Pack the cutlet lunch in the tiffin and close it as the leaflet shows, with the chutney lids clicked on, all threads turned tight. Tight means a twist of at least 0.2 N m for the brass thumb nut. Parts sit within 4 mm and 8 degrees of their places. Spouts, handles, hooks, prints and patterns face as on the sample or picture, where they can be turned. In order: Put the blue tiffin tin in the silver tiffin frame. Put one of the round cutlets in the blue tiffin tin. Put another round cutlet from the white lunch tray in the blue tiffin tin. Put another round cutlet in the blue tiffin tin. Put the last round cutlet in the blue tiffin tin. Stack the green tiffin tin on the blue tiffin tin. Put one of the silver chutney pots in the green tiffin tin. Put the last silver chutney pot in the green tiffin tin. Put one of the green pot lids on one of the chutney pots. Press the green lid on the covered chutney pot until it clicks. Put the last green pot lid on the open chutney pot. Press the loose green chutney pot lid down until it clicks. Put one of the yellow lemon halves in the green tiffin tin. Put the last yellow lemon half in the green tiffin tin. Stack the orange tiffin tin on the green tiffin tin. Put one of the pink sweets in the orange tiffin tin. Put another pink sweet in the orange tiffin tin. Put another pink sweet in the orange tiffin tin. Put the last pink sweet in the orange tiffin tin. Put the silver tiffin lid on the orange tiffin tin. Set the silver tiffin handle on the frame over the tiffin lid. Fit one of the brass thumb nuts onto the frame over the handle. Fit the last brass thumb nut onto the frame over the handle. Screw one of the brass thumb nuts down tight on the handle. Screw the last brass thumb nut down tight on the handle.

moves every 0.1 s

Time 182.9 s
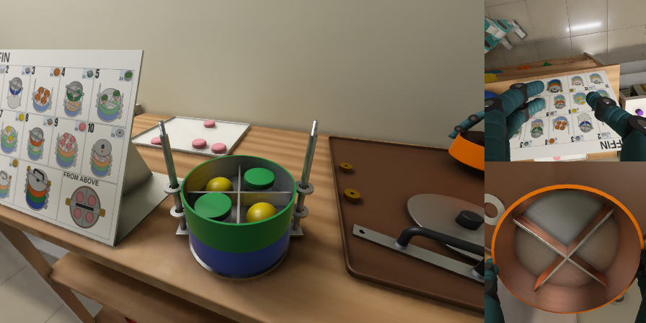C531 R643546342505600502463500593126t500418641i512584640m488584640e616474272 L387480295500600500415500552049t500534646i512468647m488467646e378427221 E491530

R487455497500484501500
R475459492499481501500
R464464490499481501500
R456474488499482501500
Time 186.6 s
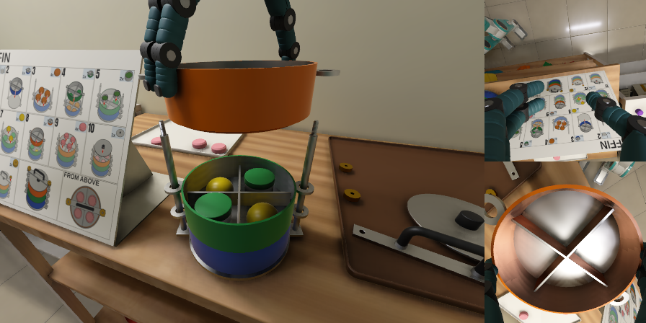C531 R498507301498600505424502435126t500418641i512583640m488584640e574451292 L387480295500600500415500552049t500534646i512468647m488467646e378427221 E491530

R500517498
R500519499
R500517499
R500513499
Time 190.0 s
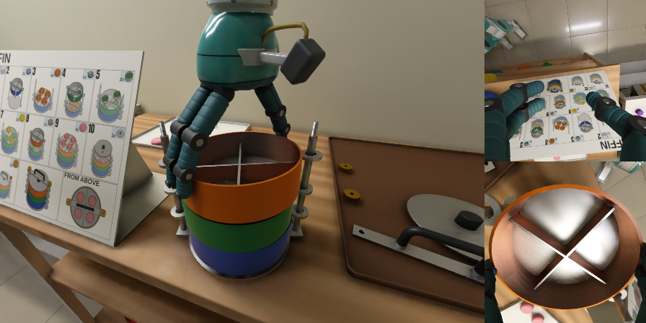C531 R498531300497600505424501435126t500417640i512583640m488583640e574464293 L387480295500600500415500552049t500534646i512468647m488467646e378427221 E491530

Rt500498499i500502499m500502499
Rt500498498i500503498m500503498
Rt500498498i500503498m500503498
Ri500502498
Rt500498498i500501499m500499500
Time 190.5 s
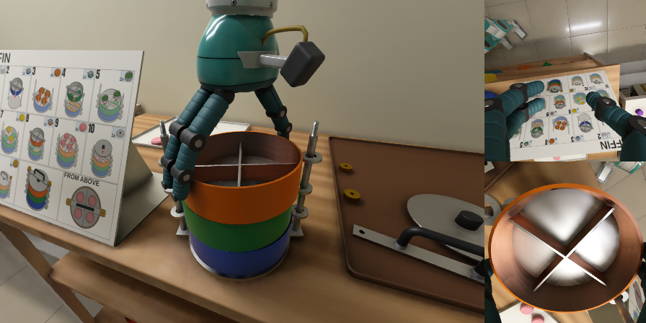C531 R498531300497600505424502435126t500413637i512587638m488588638e574464293 L387480295500600500415500552049t500534646i512468647m488467646e378427221 E491530

Rt500497498m500501500
Ri500501500
Rm500502499
Ri500501500
hold
R500498500
R500490500500502500500
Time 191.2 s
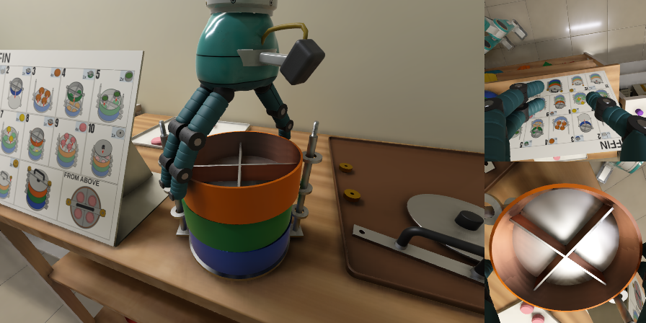C531 R498530300498600505424502435126t500410636i512589637m488589637e574464293 L387480295500600500415500552049t500534646i512468647m488467647e378427221 E491530

R500480500500504500500
R501469501500505500500
R503463501499507500500
R513461505499510500500
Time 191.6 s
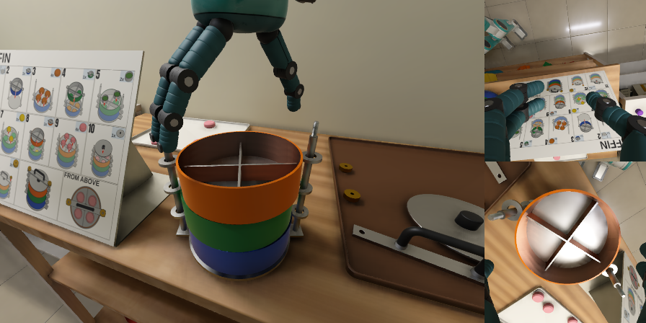C531 R499519301498600505420501441126t500410636i512589637m488589637e575457293 L387480295500600500415500552049t500534646i512468647m488467647e378427221 E491530

R524464509499512500500t500502502i500496503m500497503
R537477514498512500500t500510507i500488508m500489508e532486489
R545493516498511500500t500510507i500488508m500488508e538493487
R548503517499510500500t500511507i500487507m500486507
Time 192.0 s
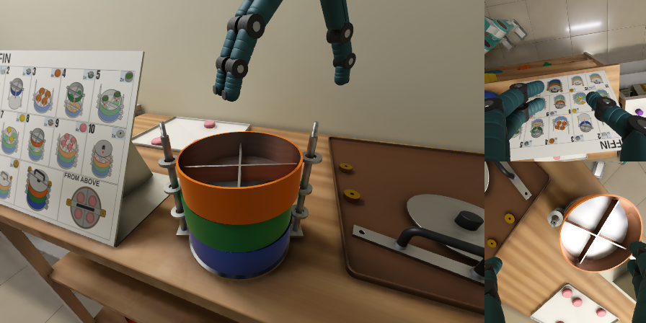C531 R516509307498600503410500457126t500418642i512579644m488580644e588451288 L387480295500600500415500552049t500534646i512468647m488467646e378427221 E491530

R548508517499509499500t500510505i500487504m500486504
R548508518499509499500t500509503i500487502m500488502
R548509518499509499500t500508502i500488501m500488501
R549509518499509500500t500506500i500489499m500488500
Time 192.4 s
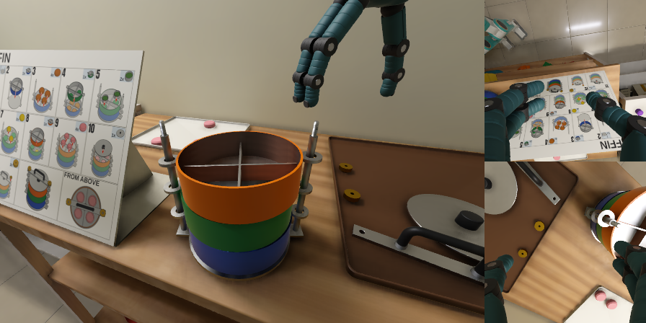C531 R534512313499600502405500468120t500428646i512565647m488566647e603454281 L387480295500600500415500552049t500534646i512468647m488467646e378427221 E491530

R548509517499509500500t500506500i500489500m500488500
R547511517500509499500t500510500i500489500m500489500e523500482
R545515516500509499500t500510500i500488500m500488500
R539523514499510499500t500510500i500489500m500488500
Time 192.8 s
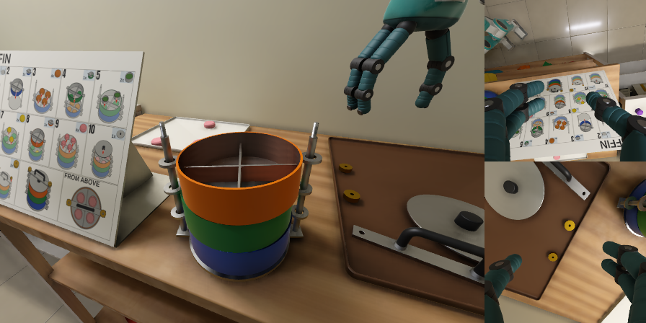C531 R557518321499600501401499483093t500440646i512550647m488550647e614455273 L387480295500600500415500552049t500534646i512468647m488467646e378427221 E491530

R531532510499510499500t500508500i500489500m500488500
R518529506500508499500t500509500i500488500m500488500
R506522503500505500500t500509500i500488500m500488500
R500511501t500510500i500488500m500488500
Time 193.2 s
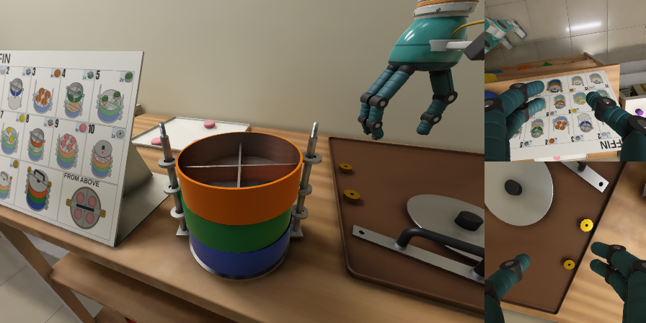C531 R563530324500600500400500494069t500450646i512536647m488536647e616460271 L387480295500600500415500552049t500534646i512468647m488467647e378427221 E491530

Rt500510500i500488500m500488500
R500500500t500510500i500488500m500489500
Rt500509500i500494500m500495500
Rt500512500i500495500m500495500
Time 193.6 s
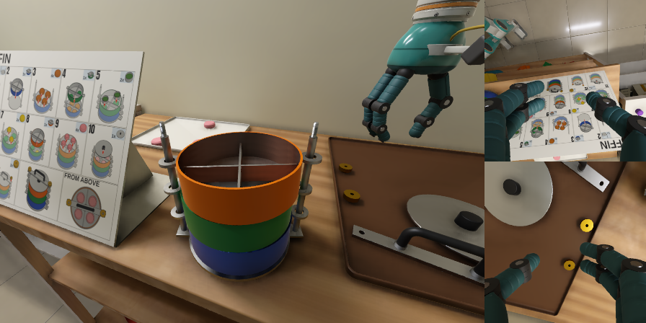C531 R563530324500600500400500493046t500462646i512525647m488525647e616460272 L387480295500600500415500552049t500534646i512468647m488467647e378427221 E491530

Rt500512500
Rt500513500m500498500
Rt500505499i500495499m500495499
Rt500504500i500499500m500499500 B500502496
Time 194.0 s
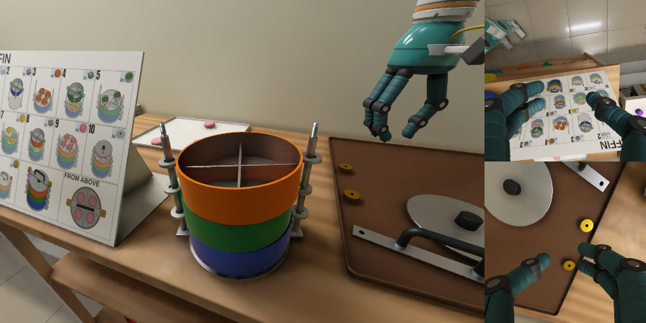C531 R563530324500600500400500493032t500474646i512523647m488522647e616460272 L387480295500600500415500552049t500534646i512468647m488467647e378427221 E491530

Rt500502500m500501500 B499505489
Rt500502500i500502500m500502500 B499509481
B499513474
Ri500501500 B499517467
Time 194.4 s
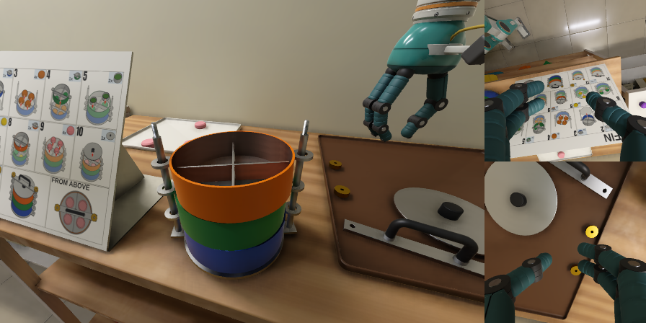C531 R563530324500600500400500493030t500476646i512523647m488523646e616460273 L387480295500600500415500552049t500534646i512468647m488467646e379427220 E491530

B499520460
B499523453
B499526447
B498529441
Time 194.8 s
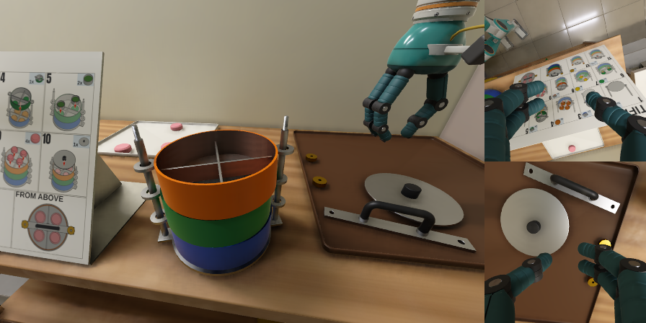C531 R563530324500600500400500493030t500476646i512523647m488523646e616460274 L387480295500600500415500552049t500534646i512468647m488467647e379427218 E491530

B498532436
B499534432
B499535428
B499537425
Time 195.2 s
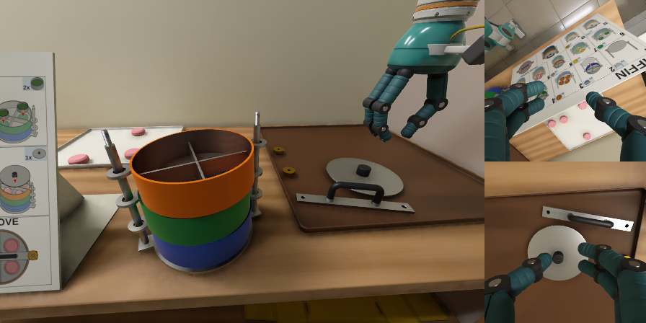C531 R563530324500600500400500493030t500476646i512523647m488523646e616460275 L387480295500600500415500552049t500534646i512468647m488467647e380427218 E491530

B499538422
B499539421
B499539421
B499539420
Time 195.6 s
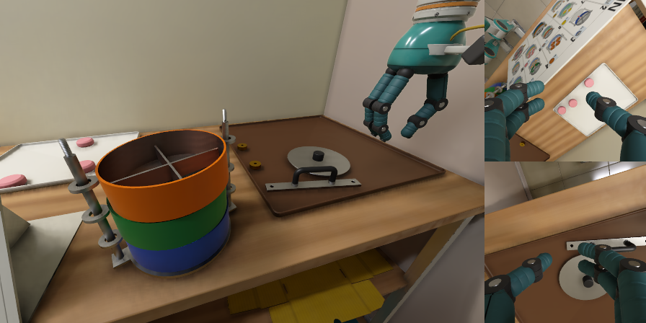C531 R563530324500600500400500493030t500476646i512523647m488523646e616460276 L387480295500600500415500552049t500534646i512468647m488467646e380427218 E491530

B499538421
B499538423
R500500500 B499537425
B499535428
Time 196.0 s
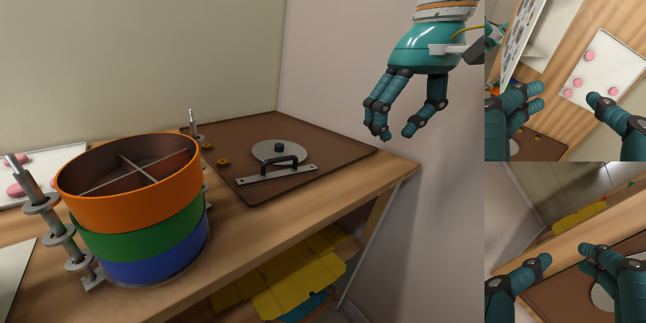C531 R563530324500600500400500493030t500476646i512523647m488523646e616460275 L387480295500600500415500552049t500534646i512468647m488467646e380427218 E491530

B499533432
B499531436
B499529441
B498527446
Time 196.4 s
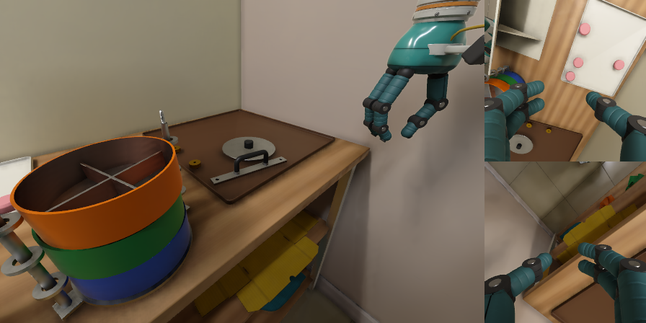C531 R563530324500600500400500493030t500476646i512523647m488523646e616460274 L387480295500600499415500552049t500534646i512468647m488467646e379427219 E491530

B498524452
B499520459
B499516466
B499513473
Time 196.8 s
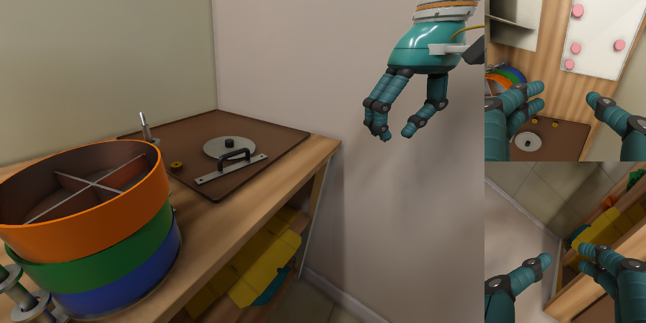C531 R563530324500600500400500493030t500476646i512523647m488523646e616460273 L387480295500600500415500552049t500534646i512468647m488467646e379427220 E491530

B499509481
B500506488
hold
hold
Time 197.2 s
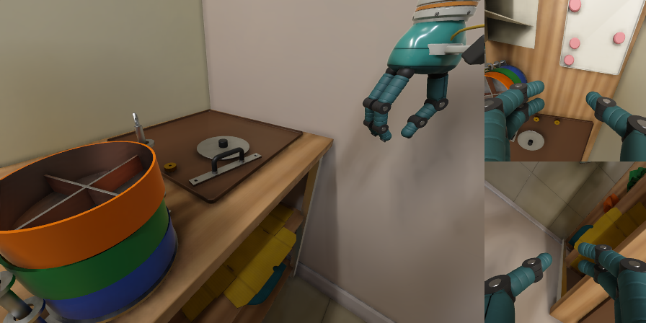C531 R563530324500600500400500493030t500476646i512523647m488523646e616460271 L387480295500600500415500552049t500534646i512468647m488467646e378427221 E491530

hold
hold
hold
hold
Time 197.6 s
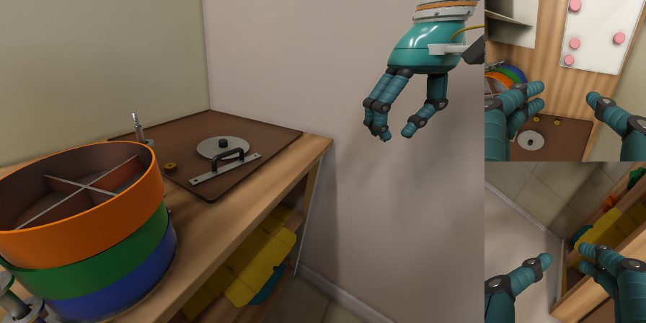C531 R563530324500600500400500493030t500476646i512523647m488523646e616460272 L387480295500600500415500552049t500534646i512468647m488467646e378427221 E491530

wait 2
E503500
E522500
E552500
E584500
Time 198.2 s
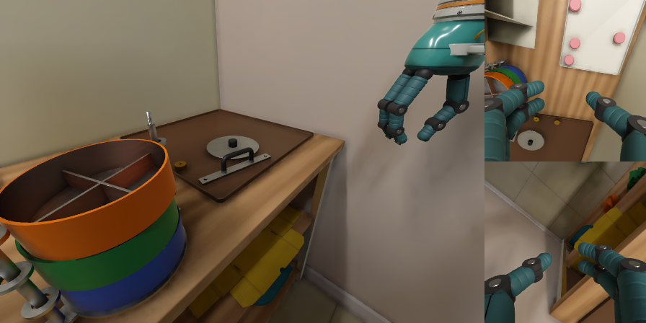C531 R571530318500600500400500501030t500476646i512523647m488523646e620460262 L393480303500600500419500559049t500534646i512468647m488467647e378427230 E495530

E604500
E605500
E585500
hold
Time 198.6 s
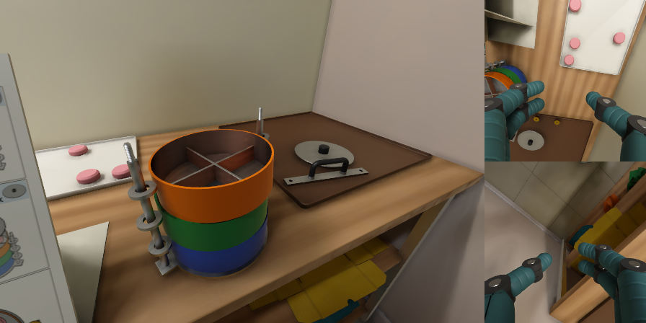C531 R604530280500600500410500543030t500476646i512523647m488523646e625460209 L436480340500600500451500587049t500534646i512468647m488467646e392427280 E520530

hold
hold
hold
hold
hold
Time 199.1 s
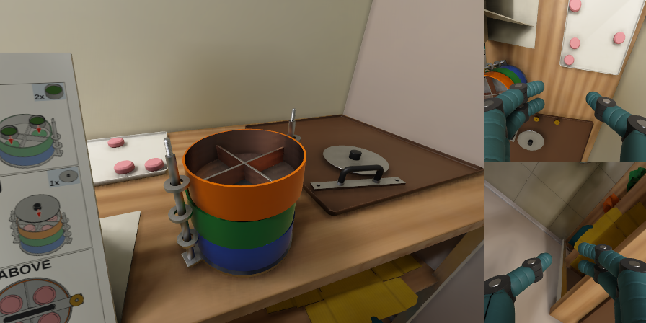C531 R608530271500600500413500550030t500476646i512523647m488523646e623460198 L446480345500600500458500591049t500534646i512468647m488467646e397427288 E524530

hold
R490498503500499500500t500494500i500506500m500506500 L498509500
R478495506t500486500i500514500m500514500 L495521501500501500500
R464493510500498500500t500479500i500522500m500522500 L491534502500502500500
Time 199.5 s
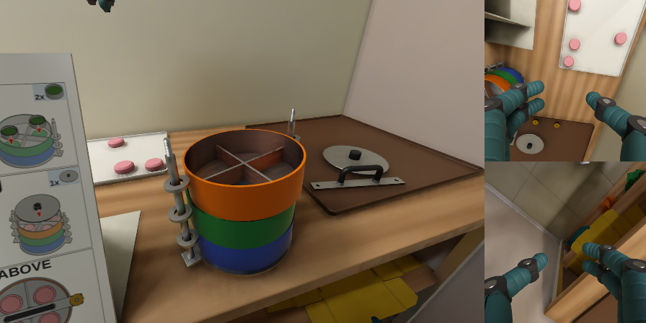C531 R602529273500600500413500549046t500467646i512531647m488531647e623460200 L444486345500600500459500591049t500534646i512468647m488467646e396429289 E524530

R454493513500497500500t500474500i500526500m500526500 L489542502500503500500
R449493514500497500500t500475500i500528500m500528500 L488546501500503500500
R449493515500497500500t500472500i500524500m500528500e487498532 L488547501500503500500
R449493515500497500500t500473497i500524497m500528496e484497534 L488548501501502500500
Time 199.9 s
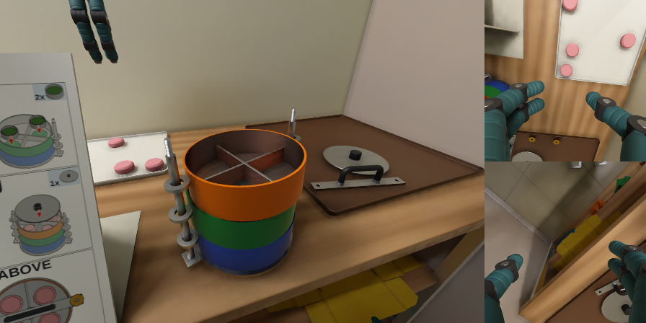C531 R580526279500600500411500545112t500435647i512562647m488564647e619460212 L439506346500600499463500593049t500534646i512468647m488467646e392435289 E524530

R449493514500497500500t500472491i500528491m500528491e482498535 L488549502501502500500
R449494514500497500500t500476487i500527487m500524487e480500535 L489549502500503500500
R449493514500497501500m500516490e477500536 L489548502500503500500
R449492515500497501500m500508494e474498535 L489547502501503500500
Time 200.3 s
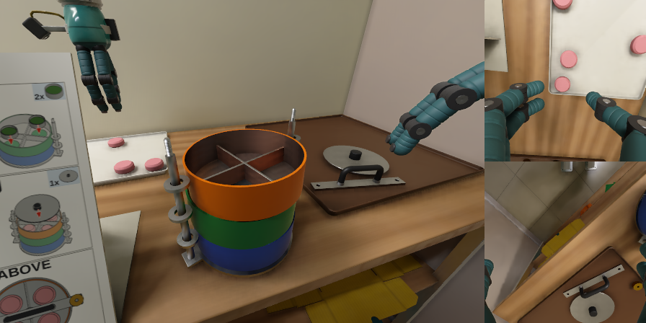C531 R558522285500600500409500541126t500408635i512590636m488590636e610460228 L435527346500600500467500594049t500534646i512468647m488467646e391440291 E524530

R449493514500497500500t500496497 L488548501501503500500
R448493514500497500500t500499499 L489546501500503499500e505512508
R448493514500497500500 L490543501500502500500e507514510
R449493515501496501500 L494533501501501500500e505513508
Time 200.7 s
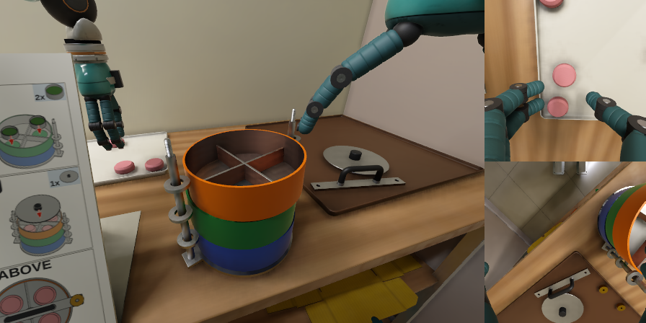C531 R536519291501600500407501536126t500406633i512592634m488592635e596459243 L430546347500600500470500595049t500534646i512468647m488467646e393447295 E524530

R449493515501496501500 L497523500501501500500e504509506
R449492514500497500500 L499510501
R449494513500497500500 L500503500
R450495514501497500500 L500500500
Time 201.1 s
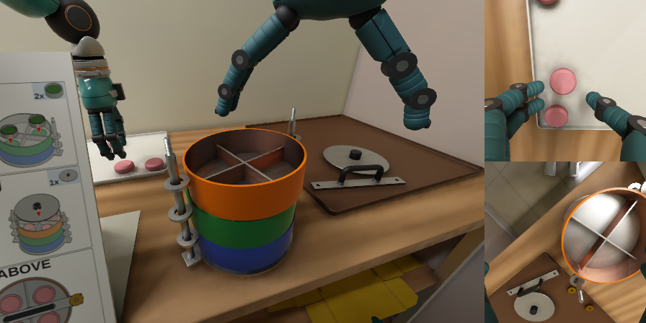C531 R513516297500600500405500532126t500406633i512592634m488592634e578458254 L430550347500600500471500596049t500534646i512468647m488467646e394449297 E524530

R453498513501497500500
R465503509500497501500e467500510
R479507506500498501500
R491506503
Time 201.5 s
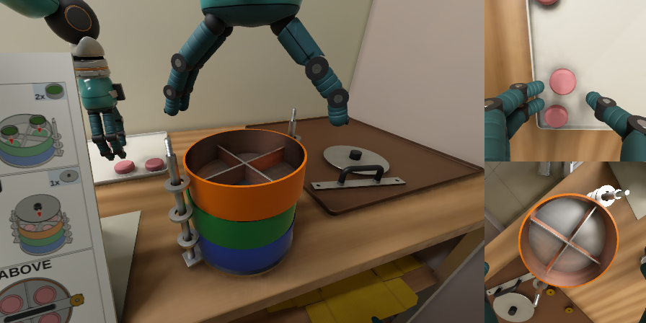C531 R500518301500600500404500528126t500406633i512592634m488592634e563458259 L430551347500600500471500596049t500534646i512468647m488467647e394449296 E524530

hold
hold
hold
R500507501500500498500
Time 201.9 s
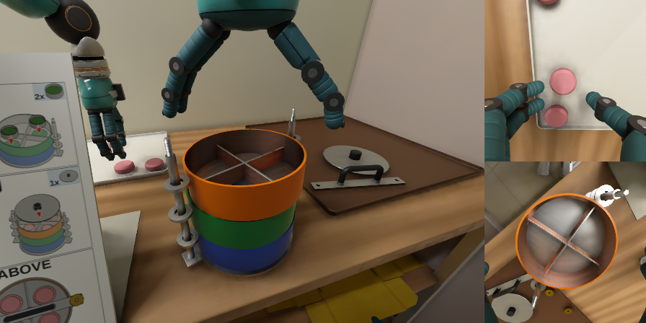C531 R500519301500600500404500529126t500406633i512592634m488592634e563458259 L430551347500600500471500596049t500534646i512468647m488467646e394449297 E524530

R500515502500500497500
R500518502500500497500
R500517501
R500516500
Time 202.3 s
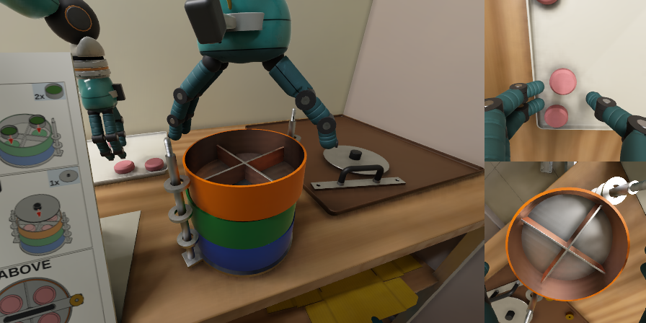C531 R500526302504600500404504529126t500406633i512592634m488592634e560462260 L430551347500600500471500596049t500534646i512468647m488467647e394449296 E524530

R500515500
R500514500
R500512500
R500507500
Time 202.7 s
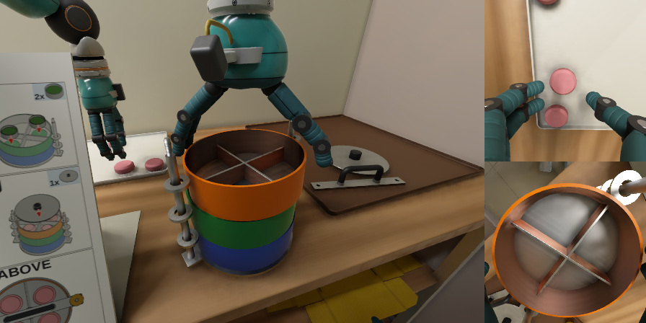C531 R500531302504600500404503529126t500406633i512592634m488592634e560465260 L430551347500600500471500596049t500534646i512468647m488467646e394449297 E524530

hold
hold
Rt500505504i500495504m500495504
hold
Rt500505504
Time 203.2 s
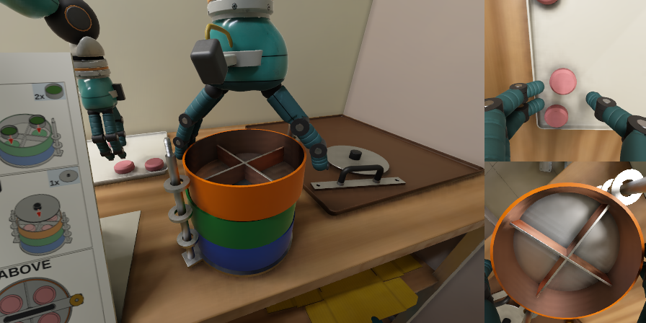C531 R500532302504600500404503529126t500410636i512589637m488589637e560466260 L430551347500600500471500596049t500534646i512468647m488467646e394449297 E524530

Rt500505504i500495504m500495504
Rt500505504i500495504m500495504
R500501500500500499500t500506504i500499500m500499500
Rt500507504m500500499
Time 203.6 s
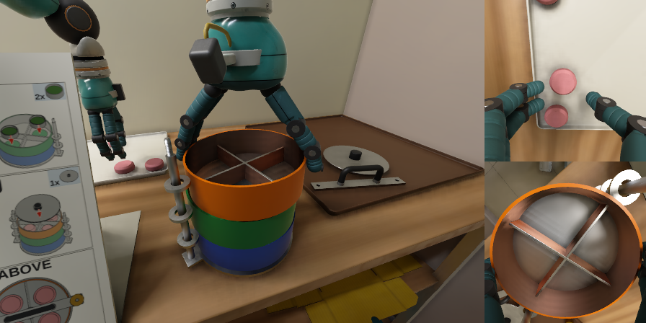C531 R500532302504600500404504529126t500415640i512587639m488587639e560466261 L430551347500600500471500596049t500534646i512468647m488467646e394449297 E524530

Rt500510505i500490505m500490505
Rt500520508i500481509m500480509
Rt500528509i500473511m500473511
Rt500528509
hold
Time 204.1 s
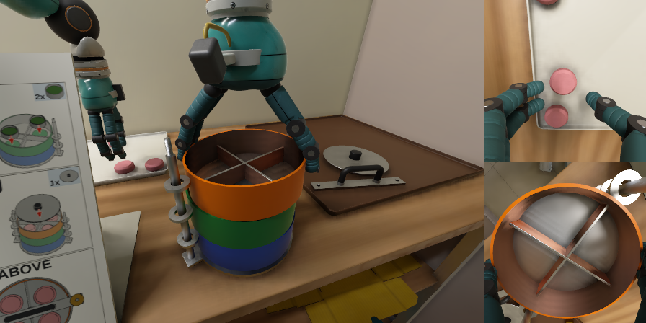C531 R500531302504600500404504529126t500418641i512585640m488585640e560466261 L430551347500600500471500596049t500534646i512468647m488467646e394449297 E524530

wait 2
R500501500500500500500
R500500500500500501500
R500499500500500502500
R500498500500500502500
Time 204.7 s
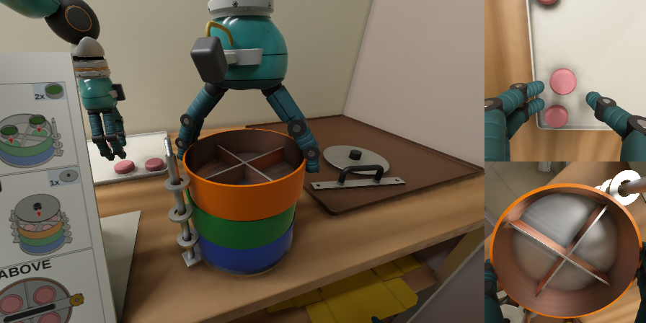C531 R500531302502600500404502529126t500418641i512584640m488584640e561466260 L430551347500600500471500596049t500534646i512468647m488467646e394449297 E524530

R499497500500501502500
R499497500500501502500
hold
hold
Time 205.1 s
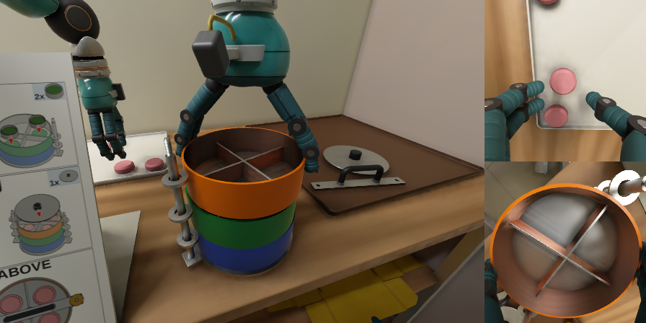C531 R500531302500600500404500529126t500418641i512584640m488584640e562466260 L430550347500600500471500596049t500534646i512468647m488467646e394449296 E524530

R500501500
R499502500500500501500
R499503500
R500502500
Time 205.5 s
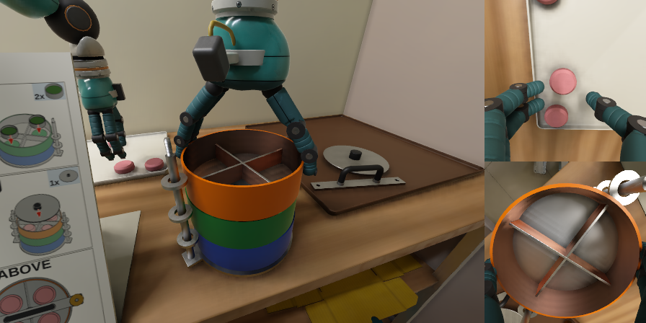C531 R499532302499600500404499529126t500418641i512584640m488584640e562467260 L430551347500600500471500596049t500534646i512468647m488467646e394449296 E524530

hold
R500501500
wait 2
Rt500519507i500482507m500482507
Rt500506503i500494503m500494503
Rt500499500i500501500m500501500
Rt500498499i500502498m500502498
Rt500498498i500503497m500503497
Rt500497498i500504497m500504497
